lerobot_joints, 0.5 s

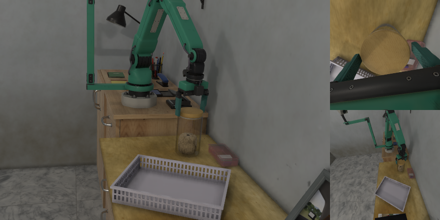R joints -19 24 112 48 0, 384 134 917, -7 -2 -100, -33 94 0, 110. Camera 1659 -310 1314, -93 25 -28, 24 97 6
{"j1.pos": -19.3, "j2.pos": 23.7, "j3.pos": 112.0, "j4.pos": 48.3, "j5.pos": 0.2, "grip.pos": 100}

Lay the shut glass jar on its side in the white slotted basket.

{"j1.pos": -19.4, "j2.pos": 40.3, "j3.pos": 92.3, "j4.pos": 73.9, "j5.pos": 0.3, "grip.pos": 100}
